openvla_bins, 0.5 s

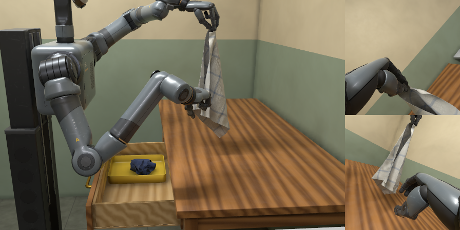R 92 -16 1258, 13 68 72, 66 -60 45, 37, tips 17 21 123, 26 74 125, 6 75 124, -13 40 67. L 162 -346 1349, 49 82 29, -86 40 33, 0, tips 15 -37 124, 24 -48 124, 6 -47 125, -14 -43 56. Base. Camera 1376, 1 -96 -29

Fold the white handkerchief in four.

160 126 170 154 133 211 101 128 127 128 128 128 128 128 128 128 128 128 129 128 128 128 128 128 128 0 128 128 128 128 128 128 128 128 128 128 128 128 128 128 128
